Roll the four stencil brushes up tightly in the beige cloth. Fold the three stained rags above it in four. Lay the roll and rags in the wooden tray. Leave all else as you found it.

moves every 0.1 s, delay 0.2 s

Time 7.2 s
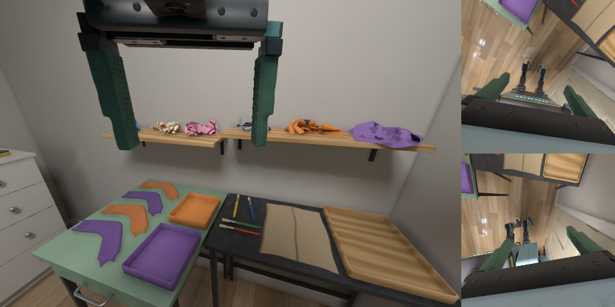C520 R581502284500600500600500509110e612485224 L493511285500600500600500508110e428493264 E495520

hold
B504501500
B513505500
B525509500
B537513500
B547517500
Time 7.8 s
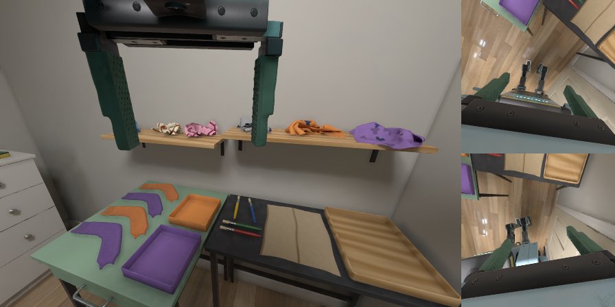C520 R581502284500600501600500510110e612485224 L493511285499600500600501508110e428493264 E495520

B554520501
B557521501
B558521500
B556520500
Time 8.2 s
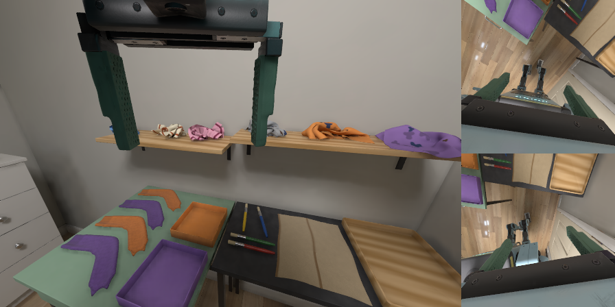C520 R581502284500600501600500509110e612485224 L493511285500600500600500508110e428493264 E495520

B550518500
B542515500
B532511500
B520507500
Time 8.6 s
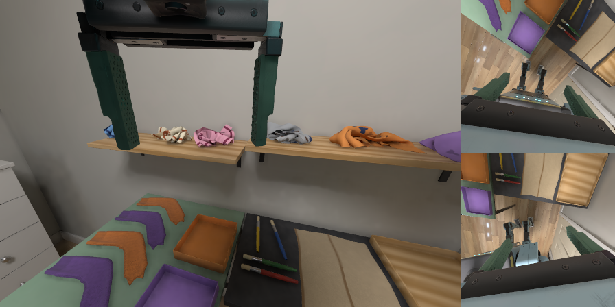C520 R581502284500600500600500509110e613484221 L493511285500600500600500508110e429493261 E495520

hold
hold
hold
hold
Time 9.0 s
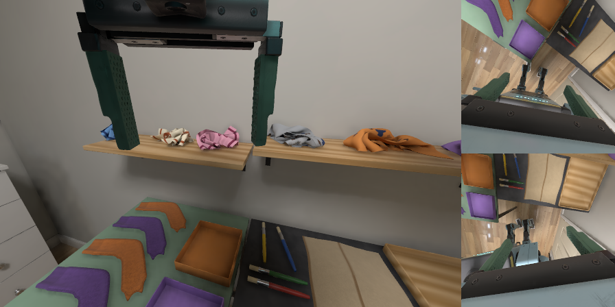C520 R581502284500600500600500509110e612484224 L493511285500600500600500508110e428493264 E495520

hold
hold
hold
hold
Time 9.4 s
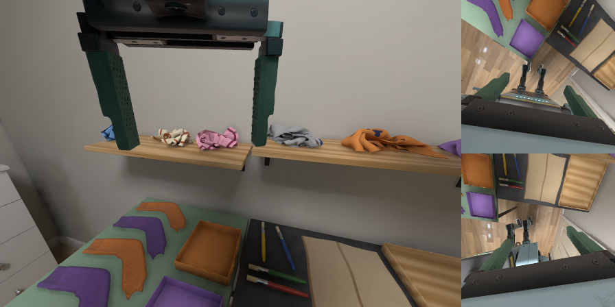C520 R581502284500600500600500509110e612485224 L493511285500600500600500508110e428493264 E495520

hold
hold
hold
R500496499e502498502 L500496499e500496499
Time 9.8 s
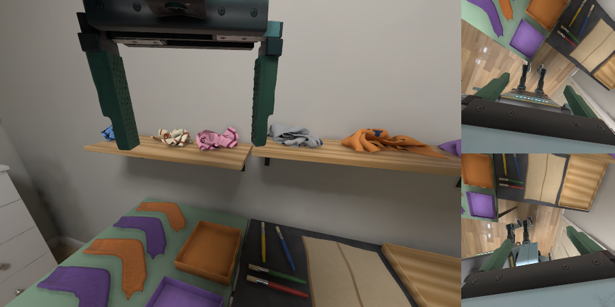C520 R581502284500600500600500509110e612485224 L493511285500600500600500508110e428493264 E495520

R500489498e503492501 L500489498e501490498
R500482498501500500500e502484499 L500482498501500500500e501482496
R500477499e500479498 L500477499e502478495
R500472499e497475497 L500472499e504476494
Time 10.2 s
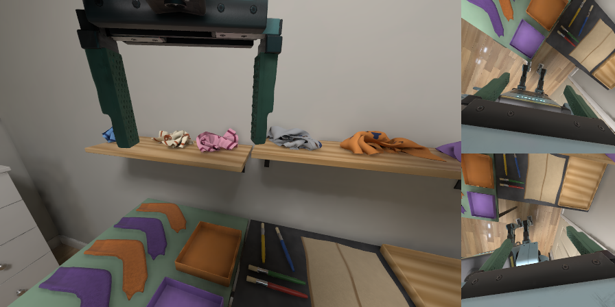C520 R580501284500600501600500509110e612486225 L493511285500600500600500508110e428494264 E495520

R500474499500500500500e497475497 L500473499e504476494
R500475498501500500500e499476497 L500475499501500500500e503476493
R501479499e503480499 L500479499e501479495
R501480499e504480500 L500480498e501480496
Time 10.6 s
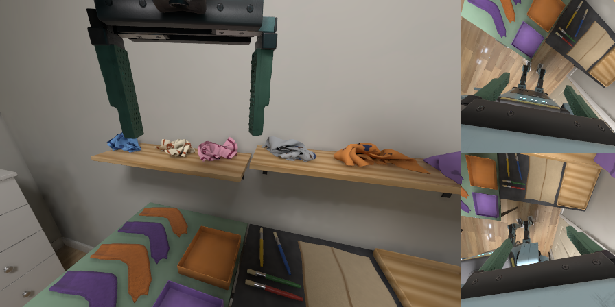C520 R580500287500600502600500509110e611486228 L493509289500600501600500508110e429494266 E495520

R500479499e502478499 L500478499e502478494
R500478499e502478499 L500478499e503478493
R500479499e503479500 L500479499e502479494
R500478500e502478500 L500479500e503478492
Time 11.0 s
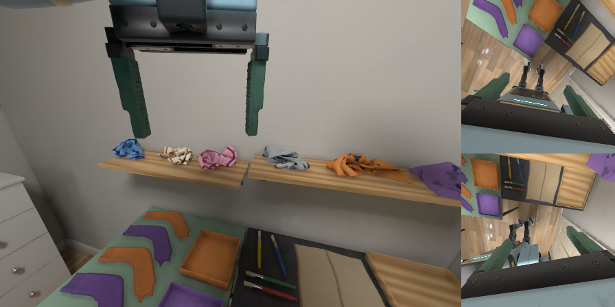C520 R580502292500600502600500509110e611488233 L492511293500600502600500508110e429495269 E495520

R500480501e500478499 L500481501e504479491
R499484503e499479499 L500484503e504481490
R499491505499500500500e499481499 L500490504499500500500e504484490
R499498506498500500500e499489503 L499498505e502492495
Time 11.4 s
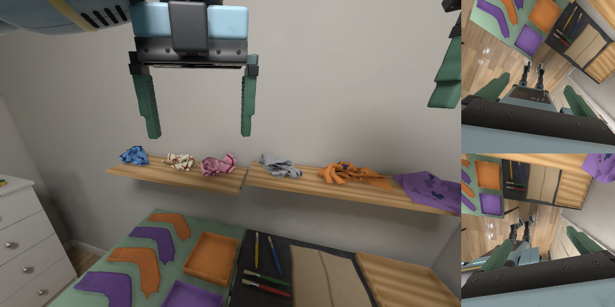C520 R579504301500600502600500509110e611490242 L491513302500600502600500508110e430497274 E495520

R500503505 L499504505499500500500
hold
hold
R500496497
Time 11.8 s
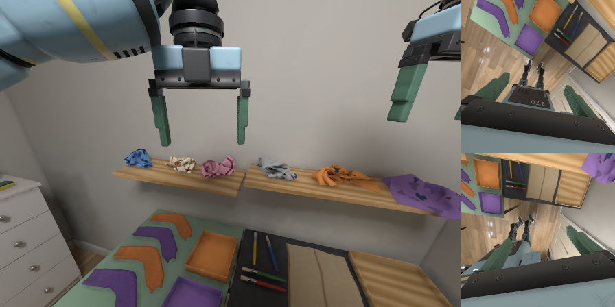C520 R578509309500600499600500509110e610490249 L491518311500600499600501508110e430499278 E495520

hold
L500499500500500500500
L499502503
L497506505
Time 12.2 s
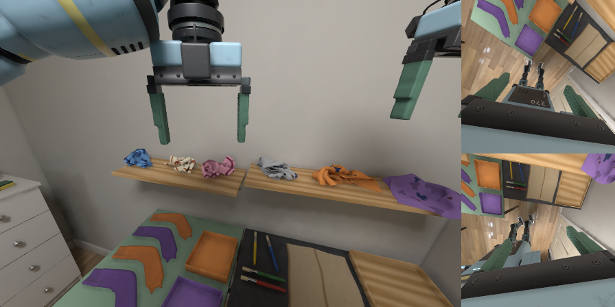C520 R578508309500600500600500509110e610490249 L491517310500600500600500508110e430499278 E495520

L495511507
L494515509500500501500e494511511
L493520512e493516512
L491525515500500501500e490520514
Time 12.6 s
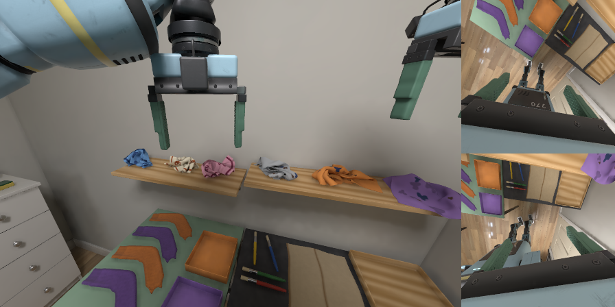C520 R578508309500600500600500509110e610490249 L489521312499600500600501508110e429500279 E495520

L489527516500501501500e489520513
L488535517e488528517
L487539518500500501500e486531516
L486540518501501501500e485531514
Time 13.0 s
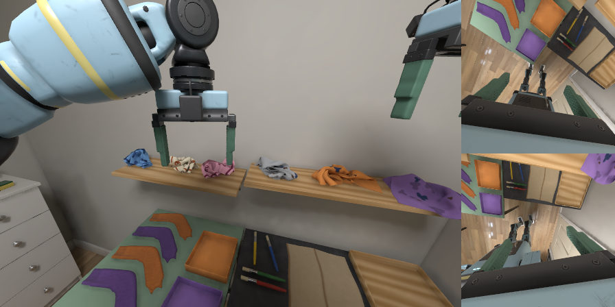C520 R578508309500600500600500509110e610490249 L485535320498600499600502507110e423512287 E495520

L485545516501501501500e484536514
L485550515501501501500e483541513
L485549513502501501500e483541509
L485553511502501501500e482545508
